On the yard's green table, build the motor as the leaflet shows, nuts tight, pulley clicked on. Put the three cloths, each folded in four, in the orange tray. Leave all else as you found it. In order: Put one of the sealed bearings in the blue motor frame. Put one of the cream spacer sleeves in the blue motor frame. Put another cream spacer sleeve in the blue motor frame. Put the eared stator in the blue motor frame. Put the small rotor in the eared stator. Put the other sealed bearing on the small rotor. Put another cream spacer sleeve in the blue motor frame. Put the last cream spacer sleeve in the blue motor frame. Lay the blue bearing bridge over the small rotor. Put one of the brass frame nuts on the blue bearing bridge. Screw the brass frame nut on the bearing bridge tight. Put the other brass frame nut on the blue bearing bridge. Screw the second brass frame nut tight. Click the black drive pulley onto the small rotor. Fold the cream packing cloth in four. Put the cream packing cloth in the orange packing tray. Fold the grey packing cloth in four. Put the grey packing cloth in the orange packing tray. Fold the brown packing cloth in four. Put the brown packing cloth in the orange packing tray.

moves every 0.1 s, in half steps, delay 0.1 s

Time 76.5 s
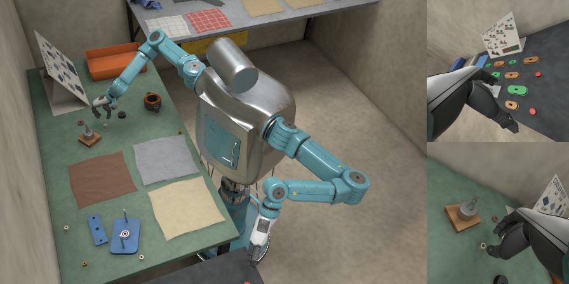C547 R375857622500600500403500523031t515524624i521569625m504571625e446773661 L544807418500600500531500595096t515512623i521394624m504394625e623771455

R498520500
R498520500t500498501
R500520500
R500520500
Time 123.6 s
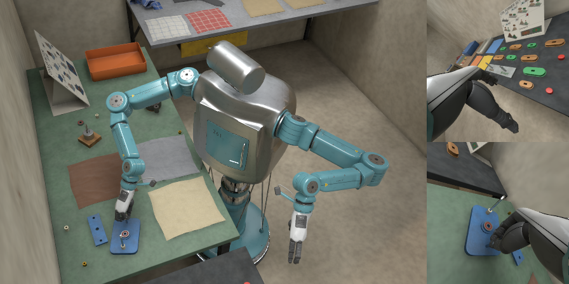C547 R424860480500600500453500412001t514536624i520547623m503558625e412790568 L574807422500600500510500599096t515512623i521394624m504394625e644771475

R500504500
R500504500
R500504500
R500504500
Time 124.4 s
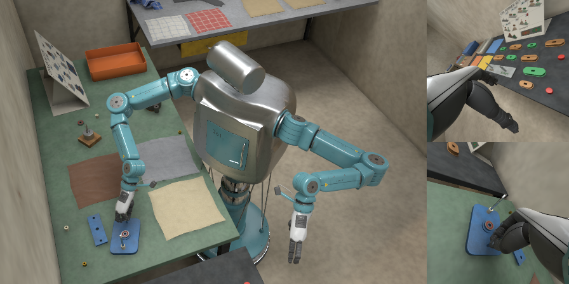C547 R424862480500600500453500412001t514536624i520547623m503558625e413790568 L574807422500600500510500599096t515512623i521394624m504394625e644771475

R500504500
R500504500
hold
R500504500
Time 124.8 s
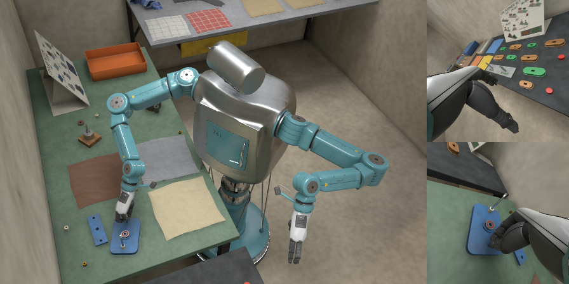C547 R424863480500600500453500412001t514536624i520547623m503558625e413791568 L574807422500600500510500599096t515512623i521394624m504394625e644771475

hold
R500504500
R500504500
R500504500
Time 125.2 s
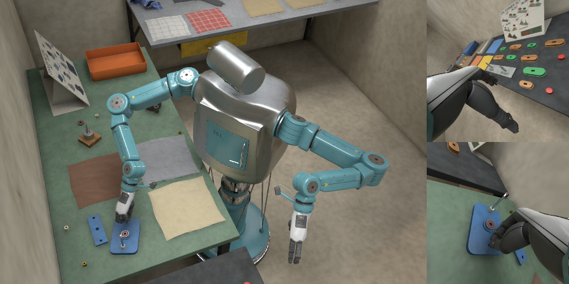C547 R424864480500600500453500412001t514536624i520547623m503558625e413791568 L574807422500600500510500599096t515512623i521394624m504394625e644771475

hold
hold
hold
hold
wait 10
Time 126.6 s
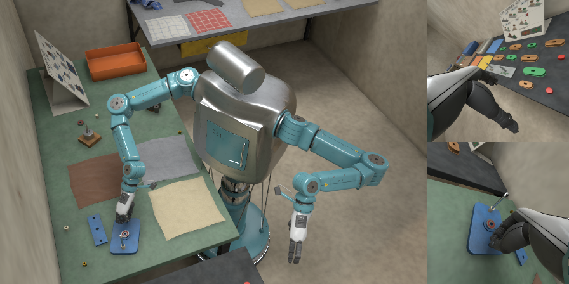C547 R424864480500600500453500412001t514536624i520547623m503558625e413791568 L574807422500600500510500599096t515512623i521394624m504394625e644771475

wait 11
Rt499506498i500498499m501495498
Rt500501500i500499500m500499500
Rt500499500i500501500m500501500
Rt500499500i500502500m500501500
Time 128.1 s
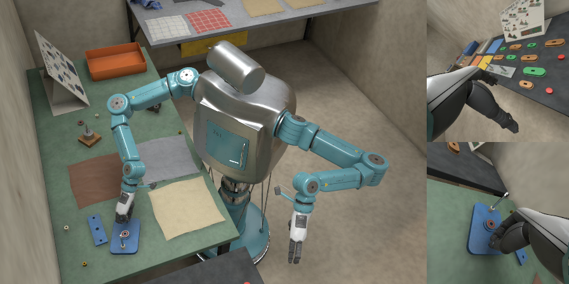C547 R424864480500600500453500412002t514536624i520547623m503559626e413791568 L574807422500600500510500599096t515512623i521394624m504394625e644771475

Rt500498499i500503500m500502499
Rt500497499i500504500m500503499
Rt500492500i500516501m500509499
Rt501491500i500519502m501510500
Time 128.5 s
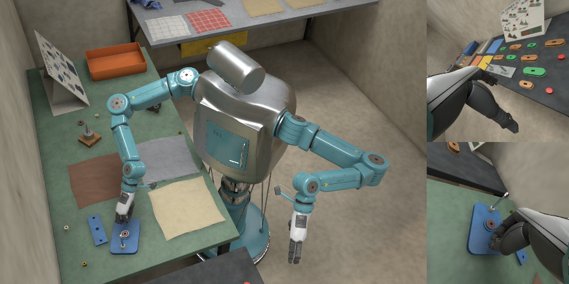C547 R424864480500600500453500412007t514533624i520549623m503562625e413791568 L574807422500600500510500599096t515512623i521394624m504394625e644771475

Rm501506500
Ri501508501m501501500
Rm500499500
hold
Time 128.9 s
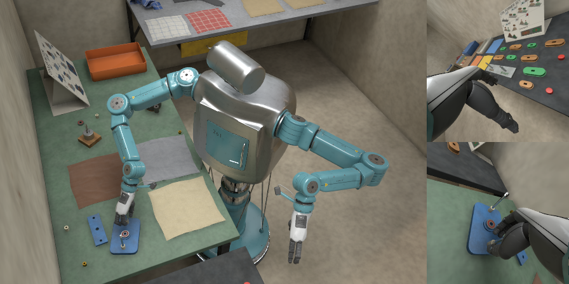C547 R424864480500600500453500412029t515525624i520568625m504570625e413791568 L574807422500600500510500599096t515512623i521394624m504394625e644771475

hold
hold
R500492500
R500480500
R500466500
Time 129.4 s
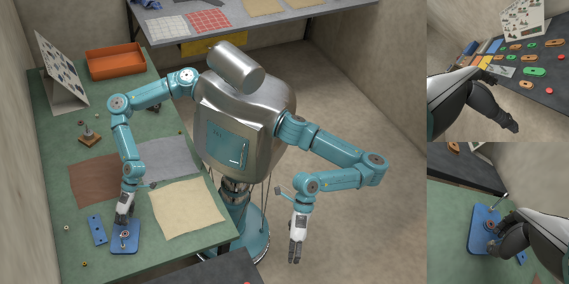C547 R424862480500600500453500412030t515524624i521569625m504569625e413791568 L574807422500600500510500599096t515512623i521394624m504394625e644771475

R500458500
R500446500
R500438502
R501434506500502500500
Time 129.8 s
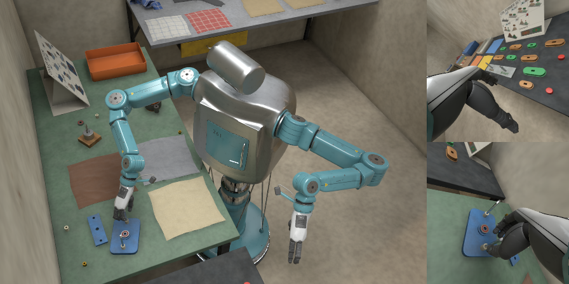C547 R424853480500600500453500412030t515524624i521569625m504569625e412787569 L574807422500600500510500599096t515512623i521394624m504394625e644771475

R504436513500504500500e492466511
R505448521502506500500
R506460523502506500500
R507472521500504500500
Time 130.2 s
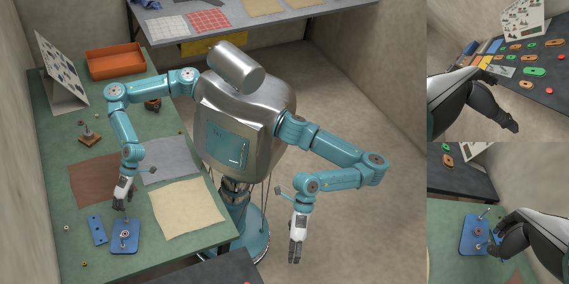C547 R425841484500600500450500413030t515524624i521569625m504569625e410781572 L574807422500600500510500599096t515512623i521394624m504394625e644771475

R504480515500504500500
R503490509
hold
hold
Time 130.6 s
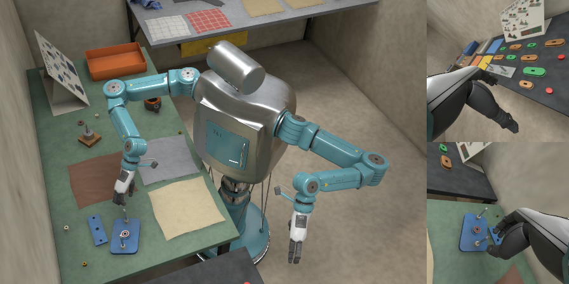C547 R425837486500600500448500414030t515524624i521569625m504569625e409779575 L574807422500600500510500599096t515512623i521394624m504394625e644771475

hold
R497500508t500494500i500506500m500506500
R492500515500498500500t500488500i500512500m500512500
R486500526t500483500i500516500m500516500
R482500536t500482500i500518500m500518500
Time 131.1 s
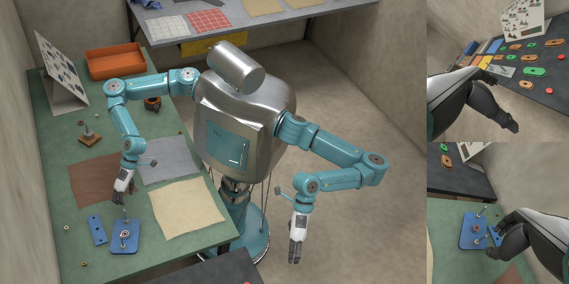C547 R424837489500600500449500414045t515517624i521577625m504578625e409779576 L574807422500600500510500599096t515512623i521394624m504394625e644771475

R476500547500498500500t500482500i500518500m500518500
R473500554t500482500i500516500m500518500
R468500564500498500500t500485499i500511499m500515500
R464500571500496500500i500508499
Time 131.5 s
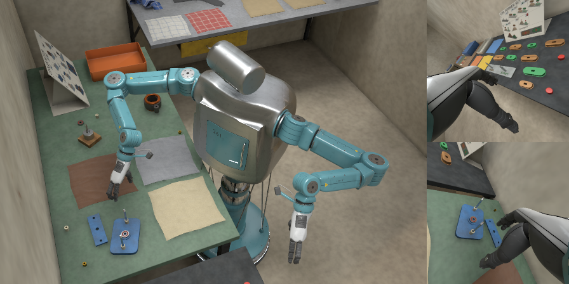C547 R418837501500600500450500413096t515491624i521602625m504603626e408778592 L574807422500600500510500599096t515512623i521394624m504394625e644771475

R463500577
R463500577500498500500
R465502578500496498500
R467504578
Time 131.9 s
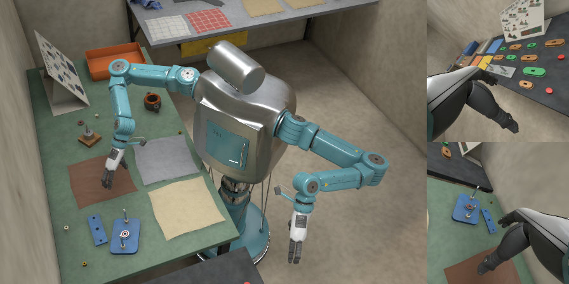C547 R411837515500600500452499412096t515488623i521605624m504607625e410776606 L574807422500600500510500599096t515512623i521394624m504394625e644771475

R469504578502498500500
R469504578502498500500
R471504578500496500500
R473506581500496500500
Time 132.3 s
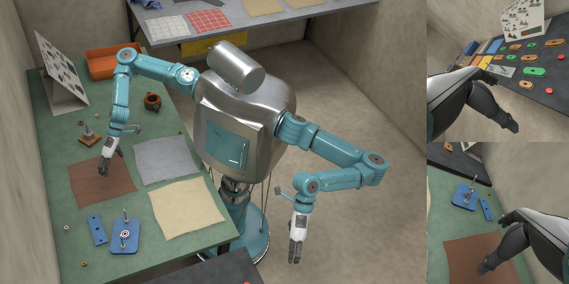C547 R404838532500600500454500411096t515488623i521606624m504607625e416773623 L574807422500600500510500599096t515512623i521394624m504394625e644771475

R473508581e543488563
R475508581500498500500e546490556
R475506579500496500500e545488550
R477508579e544486543
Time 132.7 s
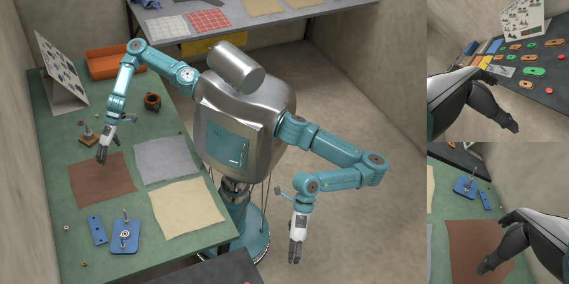C547 R399839549500600500456500410096t515488623i521606624m504607625e426770637 L574807422500600500510500599096t515512623i521394624m504394625e644771475

R480508574500498500500e539488535
R484508564500498500500
R486506552502496500500
R489506545
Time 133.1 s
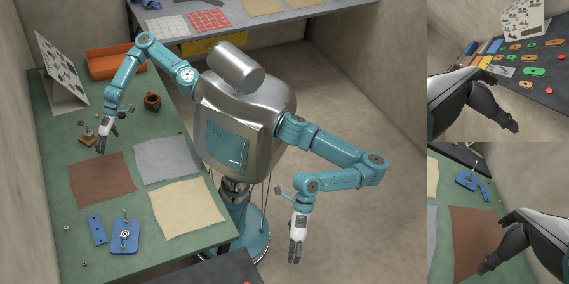C547 R395841565500600500459500409096t515488623i521606624m504607625e436766646 L574806422500600500510500599096t515512623i521394624m504394625e644771475

R493504533
R494504523
R496502512
hold
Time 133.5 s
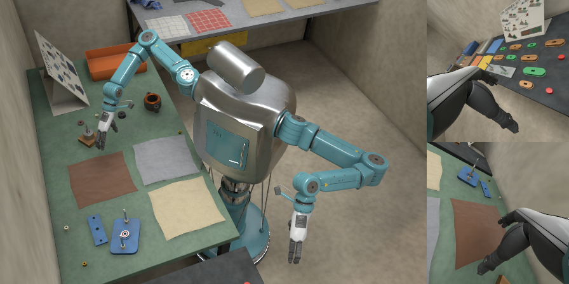C547 R393842570500600500459500409096t515488623i521606624m504607625e438766648 L574807422500600500510500599096t515512623i521394624m504394625e644771475

hold
B500500497
B500500489
B500500477
B500500465
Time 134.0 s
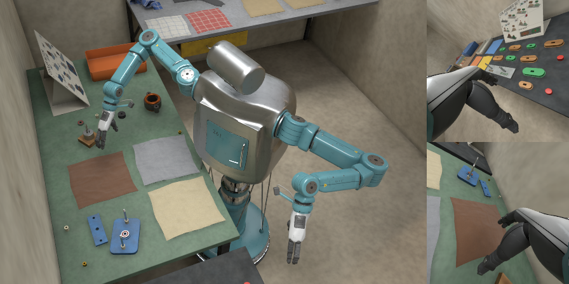C547 R393842574500600500457500410096t515488623i521606624m504607625e441766651 L571807421500600500513500599096t515512623i521394624m504394625e641771472

B500500454
B500500444
B500500436
B500500431
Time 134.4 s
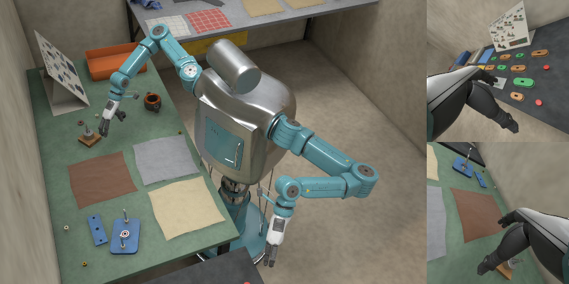C547 R396842596500600500444500417096t515488623i521606624m504607625e457766667 L549807418500600500528500596096t515512623i521394624m504394625e624771456

B500500428
B500500426
B500500425
B500500427
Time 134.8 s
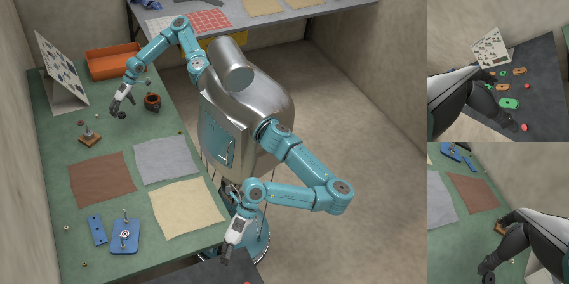C547 R407842628500600500427500432096t515488623i521606624m504607625e482766683 L516807420500600500548500587096t515512623i521394624m504394625e597771440

B500500432
B500500439
B500500447
B500500456
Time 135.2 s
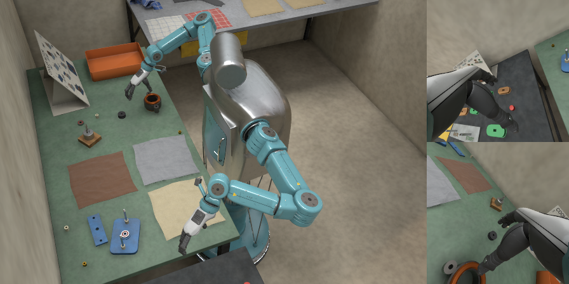C547 R423842654500600500414500449096t515488623i521606624m504607625e506766692 L487807429500600500565500576096t515512623i521394624m504394625e572771432

B500500466
B500500478
B500500490
hold
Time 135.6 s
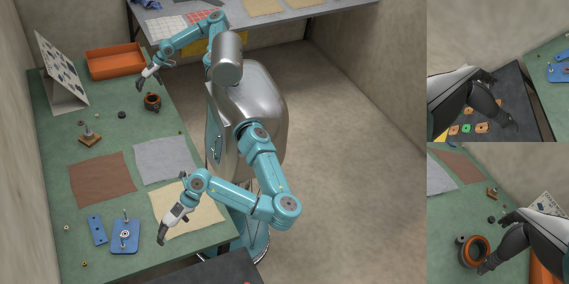C547 R431842664500600500410500457096t515488623i521606624m504607625e516766694 L474807434500600500572500569096t515512623i521394624m504394625e562771430

hold
hold
hold
R500506500
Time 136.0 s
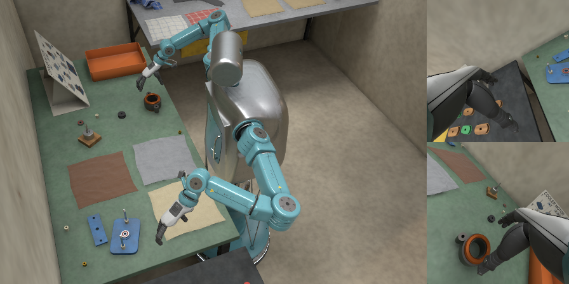C547 R431842664500600500410500457096t515488623i521606624m504607625e516766694 L475807434500600500572500569096t515512623i521394624m504394625e562771430

R500514498
R500524498
R500530500
R500536500
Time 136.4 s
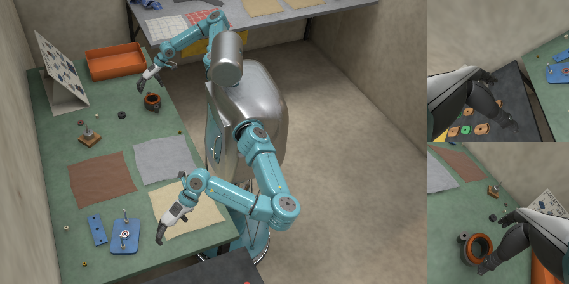C547 R431845664500600500410500457096t515488623i521606624m504607625e514766695 L474807434500600500572500569096t515512623i521394624m504394625e562771430

R500540500
R500540500
R500538500
R500534500
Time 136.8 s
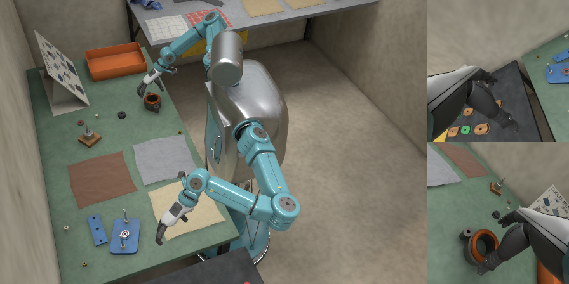C547 R431855664500600500410500457096t515488623i521606624m504607625e509767695 L474807434500600500572500569096t515512623i521394624m504394625e562771430

R500526500
R500518500
R500510500
R500504500
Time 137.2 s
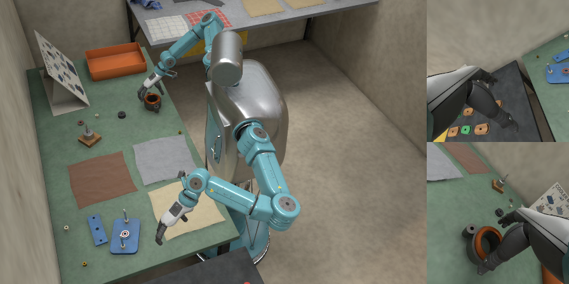C547 R431859664500600500410500457096t515488623i521606624m504607625e507768695 L474807434500600500572500569096t515512623i521394624m504394625e562771430

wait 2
R500500500
R500504500
R500510500
R500512500
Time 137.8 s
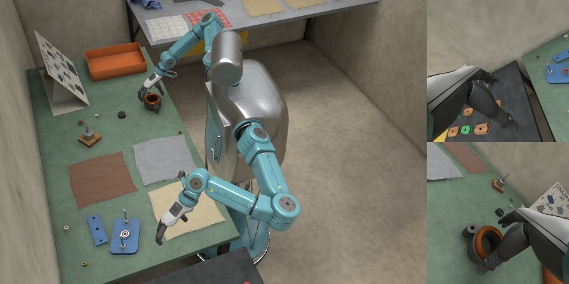C547 R431860664500600500410500457096t515488623i521606624m504607625e506768695 L474807434500600500572500569096t515512623i521394624m504394625e562771430

R500512502
R500512502
R500512500
R500512498
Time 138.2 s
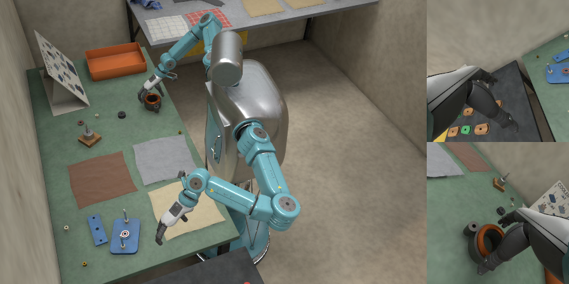C547 R431862664500600500410500457096t515488623i521606624m504607625e505769694 L474807434500600500572500569096t515512623i521394624m504394625e562771430

R500512500
R500512500
R500512500
R500510500
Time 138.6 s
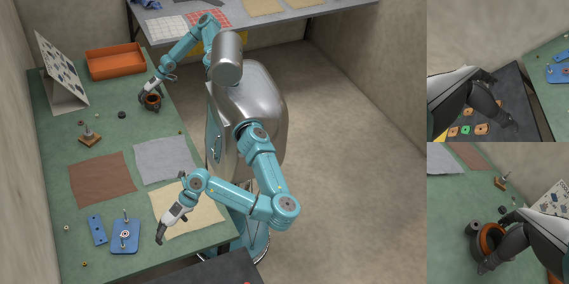C547 R431864664500600500410500457096t515488623i521606624m504607625e503769694 L474807434500600500572500569096t515512623i521394624m504394625e562771430

R500508500
R500508500
R500508500
R500506500
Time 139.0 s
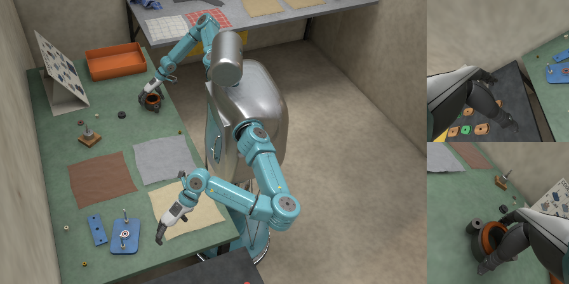C547 R431866664500600500410500457096t515488623i521606624m504607625e502770694 L474807434500600500572500569096t515512623i521394624m504394625e562771430

R500504502
hold
R500502500
hold
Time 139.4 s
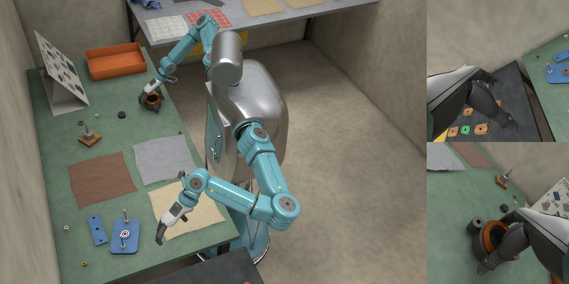C547 R431867664500600500410500457096t515488623i521606624m504607625e501770694 L474807434500600500572500569096t515512623i521394624m504394625e562771430

R500500500
Rt500502501i500493502m500497500
Rt500504501i500490501m500495500
Rt501500500
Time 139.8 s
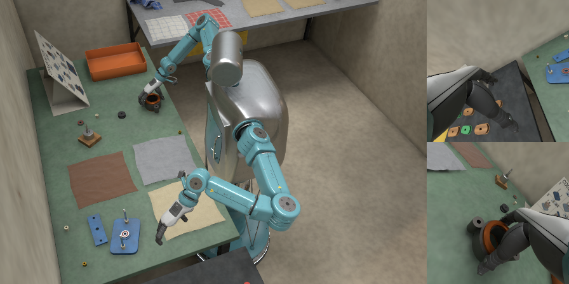C547 R431867664500600500410500457096t515488623i521599625m504604625e501770694 L474807434500600500572500569096t515512623i521394624m504394625e562771430

Ri500495500m500495500
Ri500502500m500495500
Rm500495500
Rt499500500m500495500
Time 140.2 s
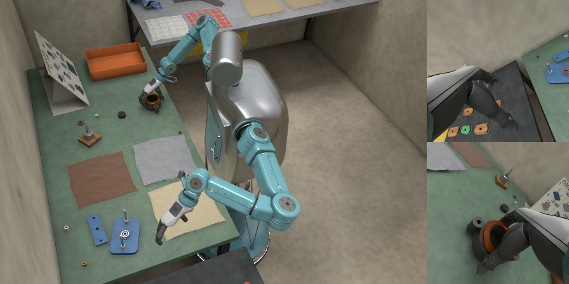C547 R431867664500600500410500457095t516488623i522598625m504599625e501770694 L474807434500600500572500569096t515512623i521394624m504394625e562771430

Rm500495500
Rm501500500
Rt500524504i499486502m500494500
Rt501545503i499473501m500487499
Rt502559496i499463498m500480498
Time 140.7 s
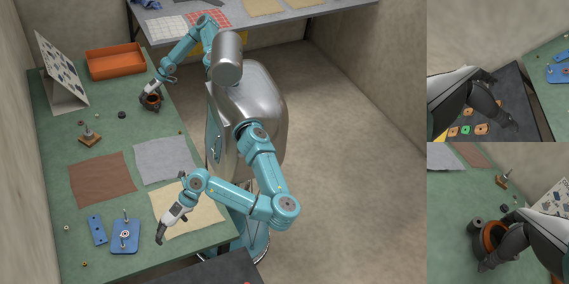C547 R431867664500600500410500457086t516495625i521596626m504596625e501770694 L475807434500600500572500569096t515512623i521394624m504394625e562771430

Rt502554496m501479498
Rt502553494i499463497m501478497
hold
Ri498463497
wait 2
R498494500
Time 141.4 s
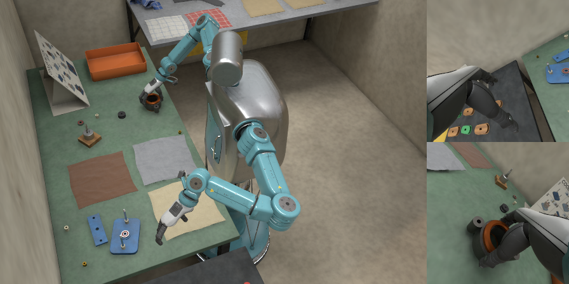C547 R431868664500600500410500457083t516497625i522595626m504595625e501770694 L475807434500600500572500569096t515512623i521394624m504394625e562771430

R498488500
R498478500t500552494m501478498
R498466498e522498501
R499452496
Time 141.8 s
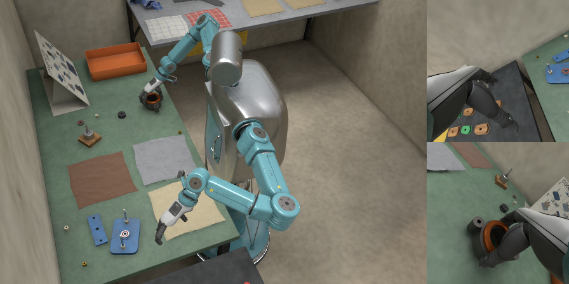C547 R431866665500600500410501457083t516497625i522595626m504595625e502770694 L474806434500600500572500569096t515512623i521394624m504394625e562771430

R499446496
R498430498
R500426498
R500428498
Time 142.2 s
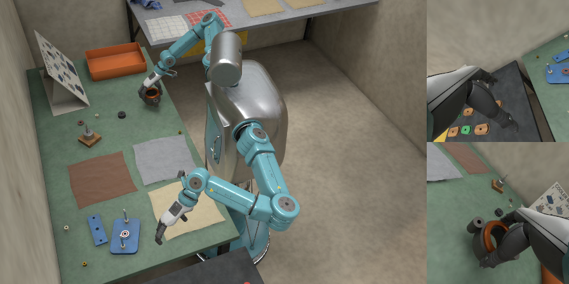C547 R431856664500600500410500457083t515497625i522595626m504595626e508768695 L474806434500600500572500569096t515512623i521394624m504394625e562772430

R500434498
R498434498
R500436498e527498498
R500440498
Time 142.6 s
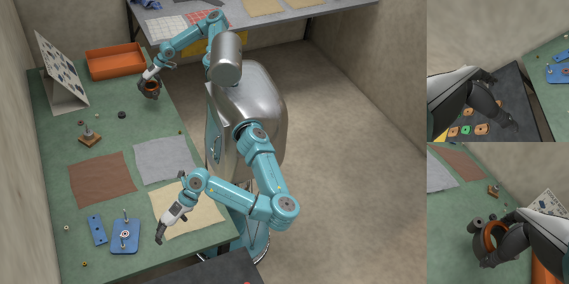C547 R431842664500600500410501457083t515497625i522595626m504595626e515765694 L474806434500600500572500569096t515512623i521394624m504394625e562772430

R500446498
R500454500
R500462500
R500468498
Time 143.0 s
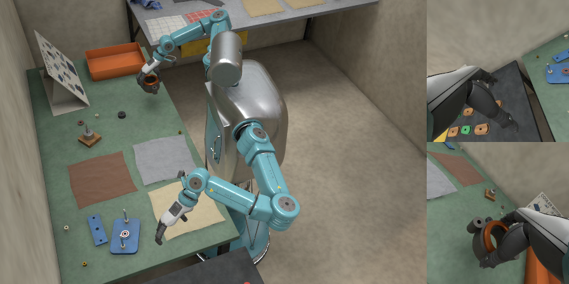C547 R431835664500600500410500457083t515497625i522595626m504595626e518765694 L474807434500600500572500569096t515512623i521394624m504394625e562771430

R500474498
R500480498
hold
hold
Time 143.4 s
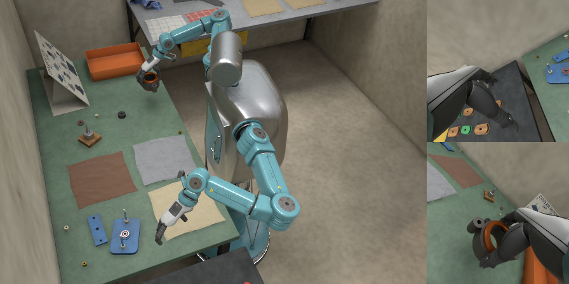C547 R431832664500600500410500457083t515497625i522595626m504595626e518764694 L474807434500600500572500569096t515512623i521394624m504394625e562771430

hold
B500500503
B500500512
B500500524
B500500536
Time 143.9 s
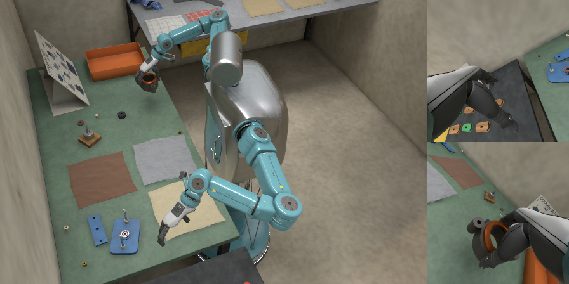C547 R427832660500600500412500453083t515497625i522595626m504595626e514764693 L479806432500600500569500572096t515512623i521394624m504394625e567771431

B500500547
R500490498 B500500556
Rt501551495i498463497 B500500564
B500500570
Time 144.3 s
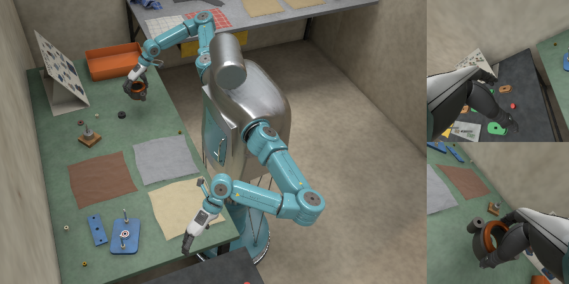C547 R413833640500600500421500439083t515497625i522595626m504595626e492764687 L502806423500600500556500583096t515512623i521394624m504394625e589771437

B500500574
B500500575
B500500574
B500500570
